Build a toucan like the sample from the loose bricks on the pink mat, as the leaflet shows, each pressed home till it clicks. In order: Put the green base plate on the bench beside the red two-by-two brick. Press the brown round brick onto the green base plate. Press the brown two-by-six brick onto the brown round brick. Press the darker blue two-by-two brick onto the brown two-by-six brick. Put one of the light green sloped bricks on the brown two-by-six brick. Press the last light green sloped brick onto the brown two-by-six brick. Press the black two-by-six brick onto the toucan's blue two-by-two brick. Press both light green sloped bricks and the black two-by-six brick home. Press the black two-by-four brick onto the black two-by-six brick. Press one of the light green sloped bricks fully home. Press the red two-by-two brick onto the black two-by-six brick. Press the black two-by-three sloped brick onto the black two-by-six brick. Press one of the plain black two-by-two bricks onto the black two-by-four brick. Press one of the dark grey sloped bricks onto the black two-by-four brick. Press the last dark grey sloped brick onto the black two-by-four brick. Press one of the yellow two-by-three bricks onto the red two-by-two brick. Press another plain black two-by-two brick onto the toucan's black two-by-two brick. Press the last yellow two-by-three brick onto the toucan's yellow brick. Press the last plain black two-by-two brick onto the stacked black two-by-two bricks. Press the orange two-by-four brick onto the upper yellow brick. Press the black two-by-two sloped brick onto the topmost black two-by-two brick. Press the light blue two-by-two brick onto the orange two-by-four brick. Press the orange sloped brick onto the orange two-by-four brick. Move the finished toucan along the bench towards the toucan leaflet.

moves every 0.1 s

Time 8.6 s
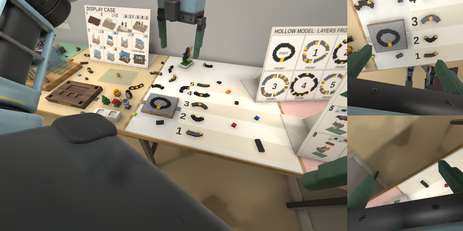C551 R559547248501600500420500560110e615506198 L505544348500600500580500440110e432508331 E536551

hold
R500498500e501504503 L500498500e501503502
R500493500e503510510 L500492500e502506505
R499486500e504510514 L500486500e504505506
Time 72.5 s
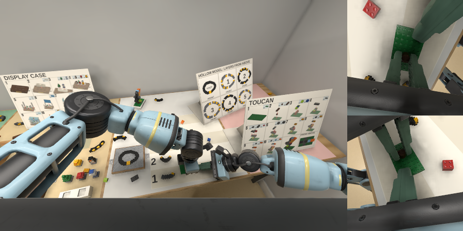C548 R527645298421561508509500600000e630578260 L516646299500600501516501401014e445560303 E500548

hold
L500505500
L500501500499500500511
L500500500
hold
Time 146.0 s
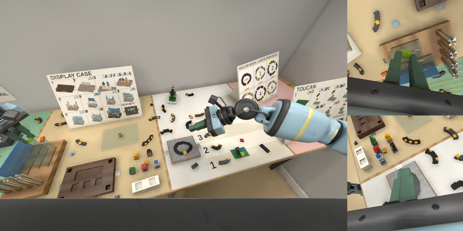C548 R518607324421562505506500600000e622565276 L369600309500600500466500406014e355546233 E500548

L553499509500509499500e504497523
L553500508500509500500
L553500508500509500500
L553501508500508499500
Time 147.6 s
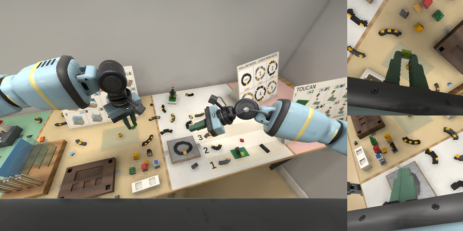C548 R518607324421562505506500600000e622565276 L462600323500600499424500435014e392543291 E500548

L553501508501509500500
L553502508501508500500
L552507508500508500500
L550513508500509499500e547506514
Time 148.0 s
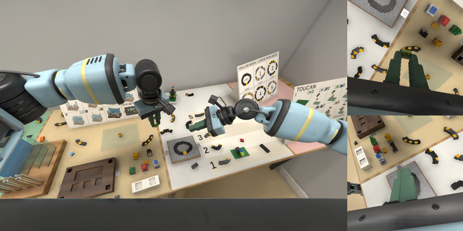C548 R518607324421562505506500600000e622565276 L482601326499600500417499444014e413545301 E500548

L539519506501508499500e537508509
L522522504501506500500e522510504
L509518502
L502508501500501499500
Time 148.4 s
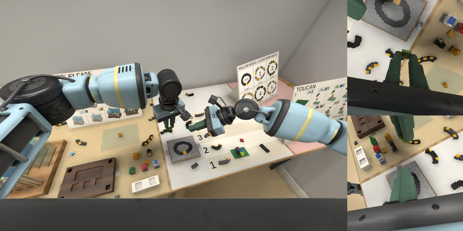C548 R518607325421562505506500600000e622565276 L496609329499600500412499453014e424549303 E500548

L500502500
hold
hold
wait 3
R500499500
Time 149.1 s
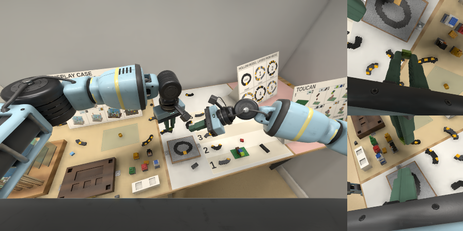C548 R518607325421562505506500600000e622565276 L497610329500600500411500454014e424549303 E500548

hold
hold
hold
B500498499
B500495497
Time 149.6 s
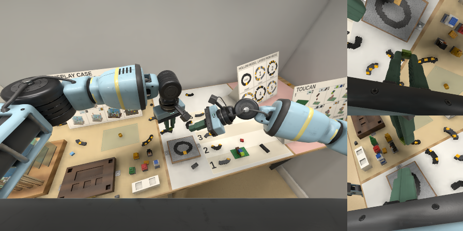C548 R518607325421562505506500600000e623565276 L497610329500600500411500454014e424549303 E500548

B500490494
B500485490
B501480487
B501476484
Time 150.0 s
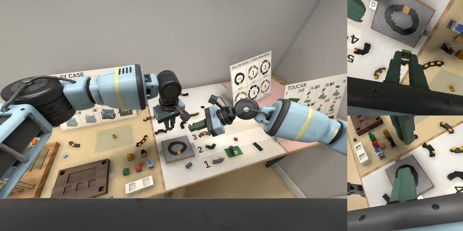C548 R518607325422562505506500600000e624565276 L497610329500600500411500454014e426549304 E500548

B501472482
B500469480
B500467478
B500465477
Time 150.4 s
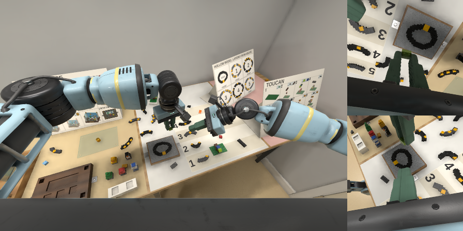C548 R518607325421562505506500600000e622565276 L497610329500600500411500454014e424549303 E500548

B501463476
B501463476
B500464476
B500465477
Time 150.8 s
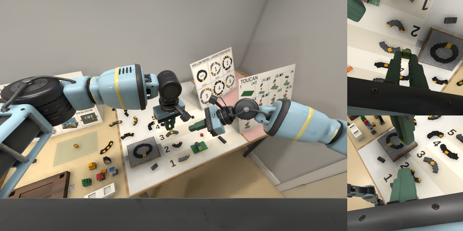C548 R518607324421562505506500600000e622565276 L497610329500600500411500454014e423549303 E500548

B500467479
B501470480
B501473482
B501476485
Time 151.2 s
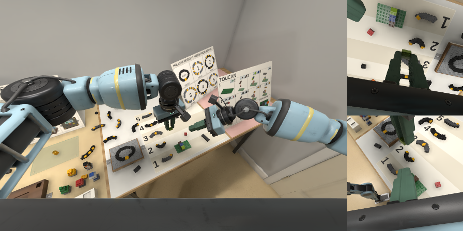C548 R518607325421562505506500600000e622565276 L496610329500600500411500454014e423549303 E500548

B500480488
B500486490
B500491494
B500496497
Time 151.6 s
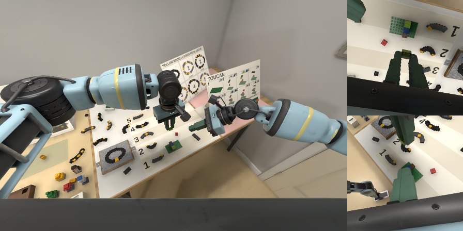C548 R518607325421562505506500600000e622565277 L496610329500600500411500454014e423549303 E500548

hold
hold
hold
hold
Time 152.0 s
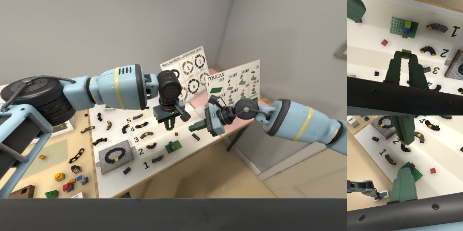C548 R518607325421562505506500600000e623565276 L497610329500600500411500454014e424549303 E500548

R498513500 L500514500
R496527501 L499529500
R496540501 L498541500
R497545501 L498543501
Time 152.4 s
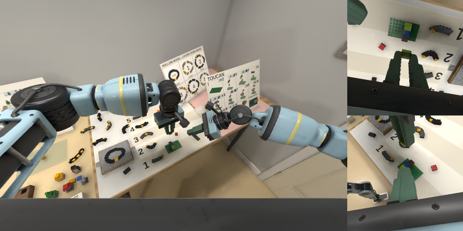C548 R517617325421562504506500600000e620570277 L496620329500600500411500454014e424555303 E500548

R496548500 L498538500
R495545500 L499526500
R492533500 L500513500
R489521501 L500505500e501499500
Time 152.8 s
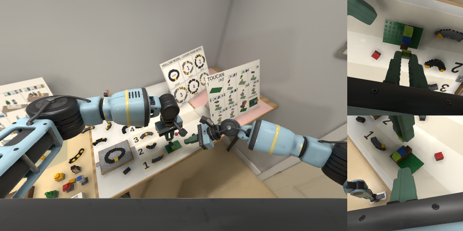C548 R514635325421562504506501600000e615580276 L496633329500600500411500454014e425562302 E500548

R492510501
L500500500500499500500
hold
hold
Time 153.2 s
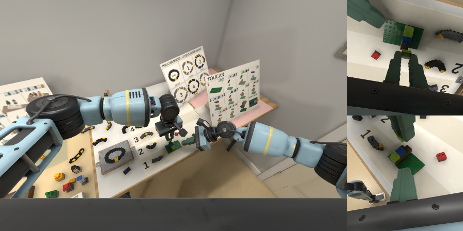C548 R512638325421562504506500600000e613582277 L496633329500600500412500453014e425561302 E500548

hold
hold
L499500500
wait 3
R495506502
R490512503 L500501500
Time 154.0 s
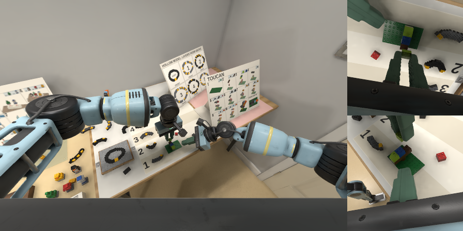C548 R512639326421562505506500600000e612582278 L496633329500600500412500453014e425561302 E500548

R490514502 L500507501
R494513502e492505504 L501514502
R496511501 L501517501
R498509500 L501516500
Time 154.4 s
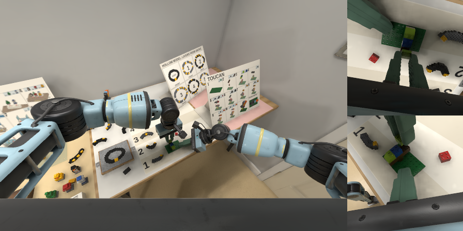C548 R509644326421562504506500600000e608585279 L496637329500600500412500453014e426564301 E500548

R499505500 L501509500
L500503500
L500500501500501500500
hold
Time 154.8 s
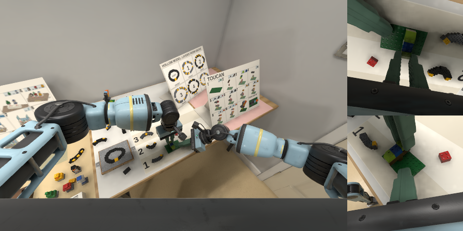C548 R508645326421561505506500600000e608586279 L496640329500600500412500453014e426565301 E500548

hold
L500500500
L501501500
hold
L501502500
L501501500
hold
L501501499
L500501499
hold
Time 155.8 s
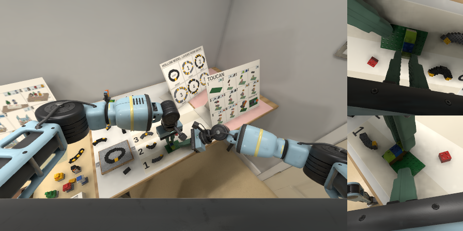C548 R508645326421561505506500600000e608586279 L496640329500600500411500454014e427565301 E500548

L499500499
hold
L499501499
L499501499
hold
L500502499
hold
L500502500
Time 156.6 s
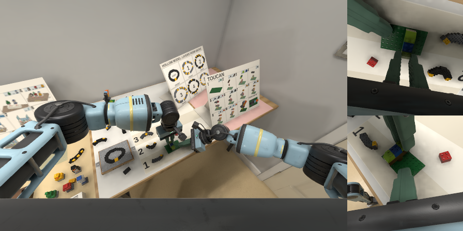C548 R508645326421561505506500600000e608586279 L496640329500600500412500453014e426565301 E500548

L501501500
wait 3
L500501500
hold
hold
R500506500 L500502499500499499500
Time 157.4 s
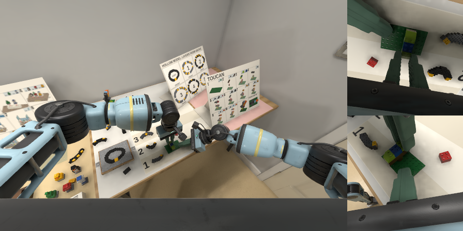C548 R508645326421561505506500600000e608586279 L496640329500600500412500453014e427565301 E500548

R500508500 L500503499501499498500
L501504499
L501504499500499499500
hold
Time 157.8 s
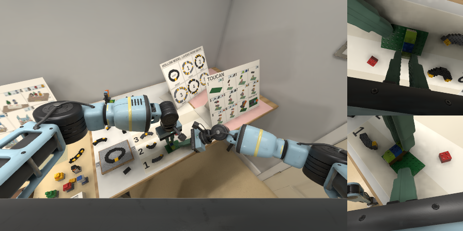C548 R508645327421561505506500600000e608586279 L496640329502600502412502452014e425566301 E500548

hold
R500510500 L501506498499500499500
R500511500 L501507498498500499500
L501508497
L501509497
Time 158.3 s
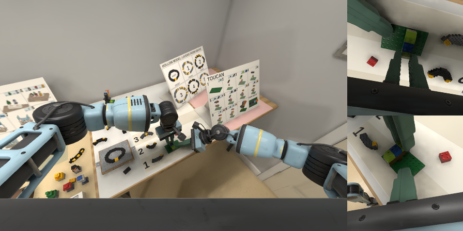C548 R508645327420560505506500600000e608586279 L496641330502600501412503452014e425566301 E500548

hold
hold
R500513500 L501508497498500499500
R500514500 L501509496497500499500
hold
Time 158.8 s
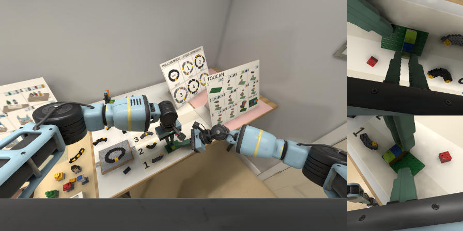C548 R508645327420560505506500600000e608587279 L496641330503600500413503452014e425566301 E500548

L501509496497500500500
hold
hold
R500515500 L501509495499501500500
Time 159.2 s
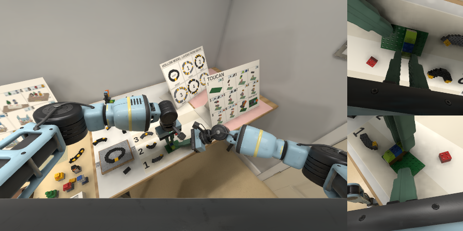C548 R508645327420560505506500600000e608587279 L496641330503600500413502451014e425567301 E500548

L501510495500501501500
hold
L501511495499500501500
hold
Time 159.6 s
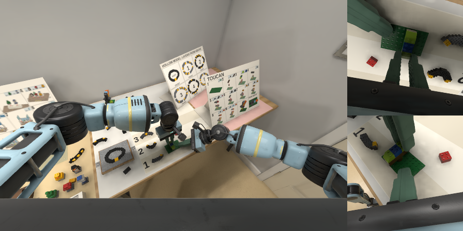C548 R508645327420560505506500600000e608587279 L496641330502600502413502451014e425566302 E500548

hold
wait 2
L502512495497501500500
hold
hold
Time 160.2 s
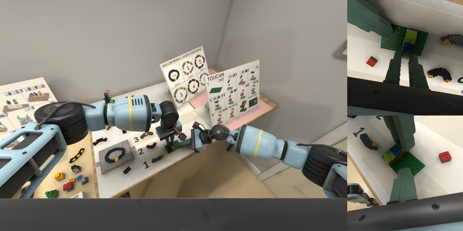C548 R508645327420560505506500600000e608587279 L496641330501600501412501452014e426566302 E500548

R500516500 L502512494
R500517500
L502512494498500498500
L502513494
L502513494498501499500
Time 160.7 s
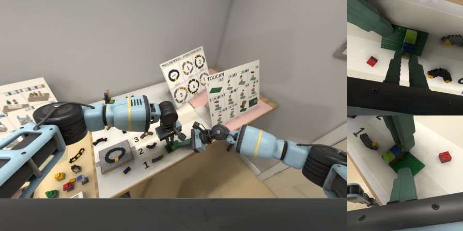C548 R508645327420559505506500600000e608587279 L496641330503600501413503451014e425566302 E500548

hold
hold
L501506497498501501500
L500501500498501503510
R500513500 L500500501
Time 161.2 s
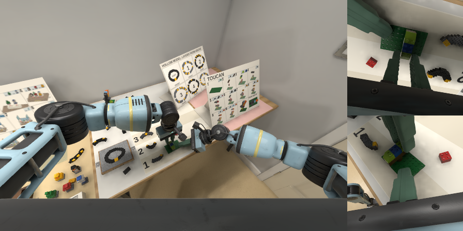C548 R508645327420559505506500600000e608587278 L496640329500600500412500452024e426566301 E500548

R500509500 L500499502
R500508499 L500494502
R500507499 L500488501
R501504500 L500479501500498500500
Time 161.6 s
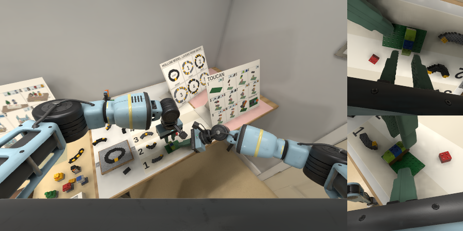C548 R508645326421561505506500600000e608586278 L496636329500600500412500452024e426564301 E500548

R503499500 L500471502500497500506
R512491499 L503463506500495500500e500478504
R521482498 L506458513500492500500e506475504
R524471498 L510460522499491500500
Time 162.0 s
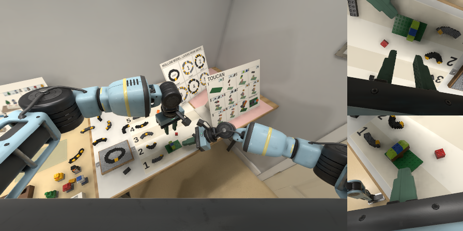C548 R514639326421562505506500600000e612583277 L498619333500600501417501444030e426556303 E500548

R520461499500501500500 L512467528499491500500
R512456497499502500500 L511478526499493500500
R504452494500502500500 L508486519500495500500
R501455485500502500500 L504494510
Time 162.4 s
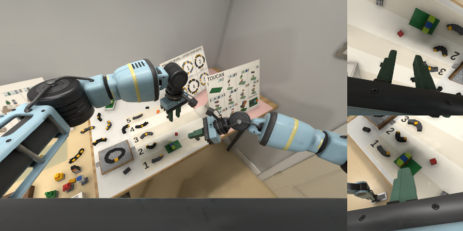C548 R519619324422562508509499600000e621572275 L502610343500600500423500436030e434551304 E500548

R501460478499502500500e517475493
R502470479
R502481483500501500500
R501492490
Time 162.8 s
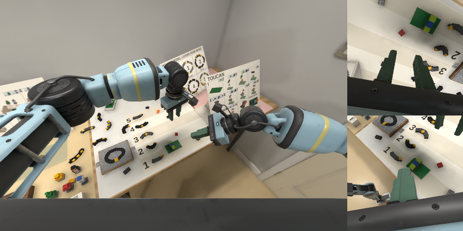C548 R520607316422562510512499599000e627564271 L502609343500600500423500436030e435550304 E500548

R500499497
hold
hold
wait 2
L500502500
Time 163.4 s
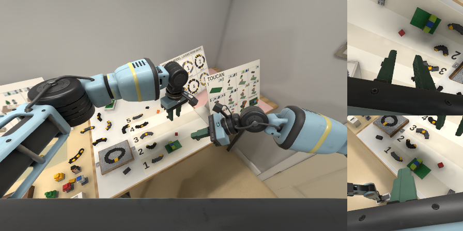C548 R520607315422562509511500599000e627563271 L502609343500600500423500436030e435550304 E500548

hold
L500502500
hold
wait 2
B500499500
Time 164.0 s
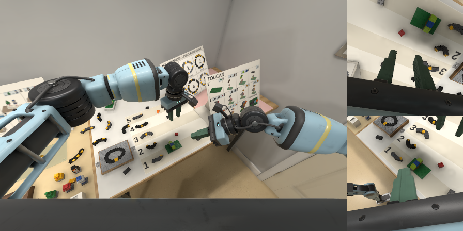C548 R520607315422562509511500599000e627563271 L502610343500600500423500436030e435551304 E500548

R500501500 B499494500
B499486500
B498479501
B498473501
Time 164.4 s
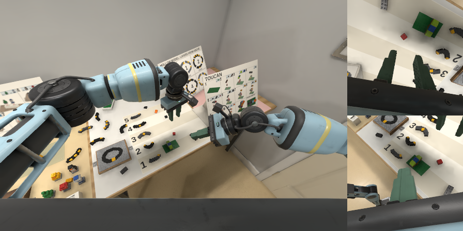C548 R520607315422562509511500599000e628564271 L502610343500600500423500436030e436551304 E500548

B497469501
B497467501
B497467501
B497469500
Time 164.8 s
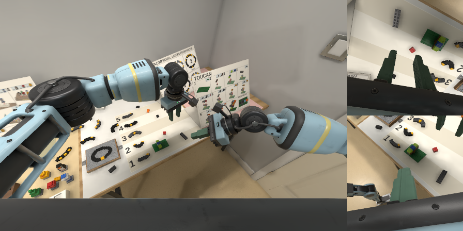C548 R519607316422562509511500599000e627564271 L502610343500600500423500436030e435551304 E500548

B497472500
B498476501
B499482501
B499489500
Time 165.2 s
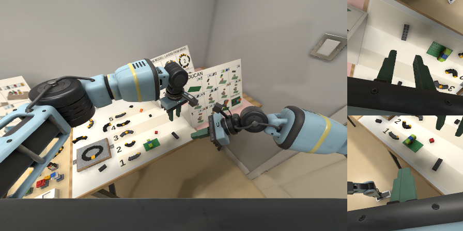C548 R519607316422562509511500599000e627564271 L502610343500600500423500436030e435551304 E500548

hold
hold
hold
hold
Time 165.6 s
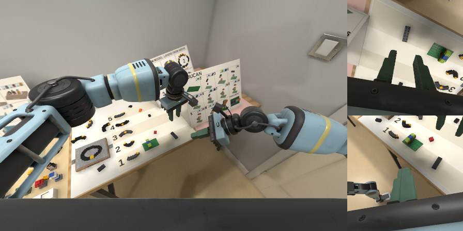C548 R520607315422562509511500599000e628564271 L502610343500600500423500436030e436551304 E500548

hold
hold
hold
L500502500
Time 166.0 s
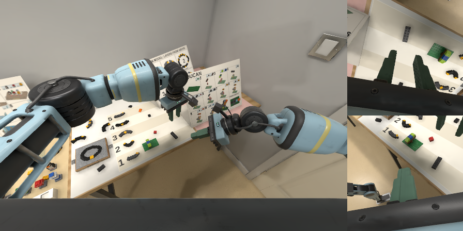C548 R519607315422562509511500599000e627564271 L502610343500600500423500436030e435551304 E500548

R499500501 L500514499
L500527498
R499500501 L499539498
L499543498
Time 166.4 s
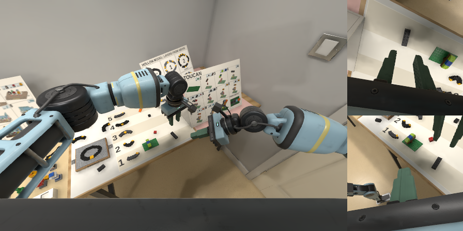C548 R519607316422562509511500599000e627564271 L502618343500600500423500436030e436556304 E500548

L500537498
L500526498
L500513499
hold
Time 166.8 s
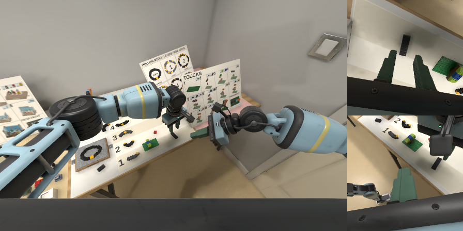C548 R519607316422562509511500599000e627564271 L502632342500600500423500436030e437563302 E500548

L500500500
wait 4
L501499500
hold
hold
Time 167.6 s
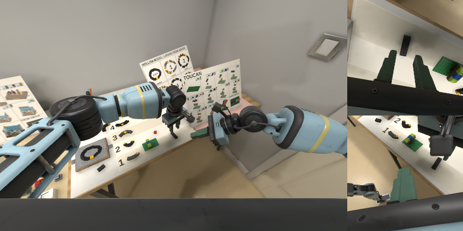C548 R519607316422562509511500599000e627564271 L502632342500600500423500436030e437563302 E500548

hold
L499509500e502501500
L499518500
L500524500
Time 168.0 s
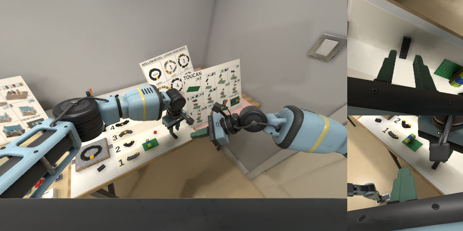C548 R519607316422562509511500599000e627564271 L502637342500600500423500436030e438564302 E500548

L500525500
L499522501
R500499500 L499518500
L500511500
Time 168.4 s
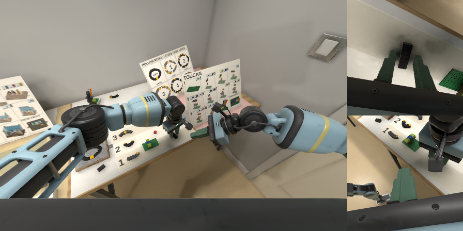C548 R519607316422562509511500599000e627564271 L502646342500600500423500436030e440569301 E500548

hold
hold
hold
L500500500500500500469
hold
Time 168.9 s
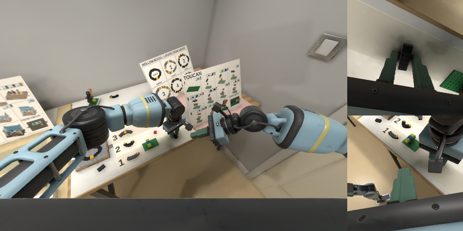C548 R519607316422562509511500599000e627564271 L502646342500600500423500436019e440570300 E500548

hold
hold
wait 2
L500491500
L500477500
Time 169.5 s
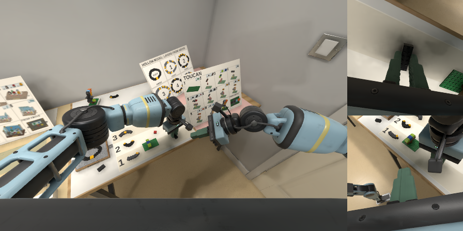C548 R519607316422562509511500599000e627564271 L502645342500600500423500436014e440570301 E500548

L499463501500493500500
L499457499500481500500e491476506
L493457497500473500500e484475505
L482462492500469500500
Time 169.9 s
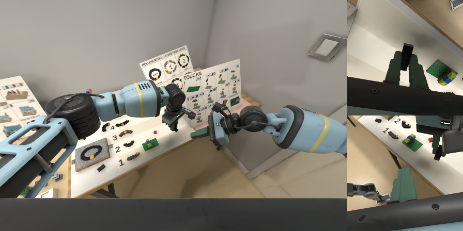C548 R519607316422562509511500599000e627564272 L500628342500600501440501420014e434560303 E500548

R493503502 L471473487499467500500
R481505507 L463483483499466500500
R469509511 L458494481499466500500
R461512514 L457500481500466500500e455499488
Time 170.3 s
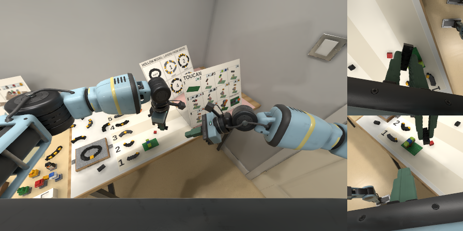C548 R512609319422562509511500599000e621566277 L486619335500600501486501401014e416557301 E500548

R457516515 L459508482500466500500e459502486
R456518515 L462516483499467500500e464507485
R459523514 L471522486499470500500
R464529513 L484524493500476500500
